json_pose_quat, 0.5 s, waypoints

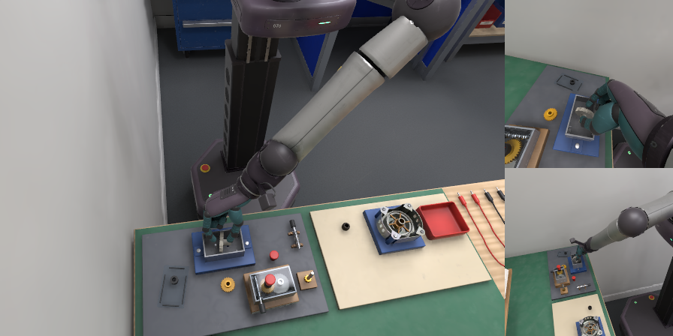R 532 -234 82, 42 -8 -90, -24 -97 -2, 12, tips 16 28 124, 15 65 125, 6 44 74, -10 40 66, -21 39 59. Camera 806 -297 803, -51 21 -83, 25 97 9
{"arm": {"position": [0.532, -0.234, 0.082], "rotation": [0.016, 0.969, -0.119, 0.218], "gripper": 0.012, "thumb": [0.016, 0.028, 0.124], "index": [0.015, 0.065, 0.125], "middle": [0.006, 0.044, 0.074], "ring": [-0.010, 0.040, 0.066], "little": [-0.021, 0.039, 0.059]}}

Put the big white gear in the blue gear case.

{"arm": {"position": [0.533, -0.234, 0.082], "rotation": [0.024, 0.970, -0.114, 0.215], "gripper": 0.007, "thumb": [0.015, 0.031, 0.124], "index": [0.015, 0.061, 0.125]}}
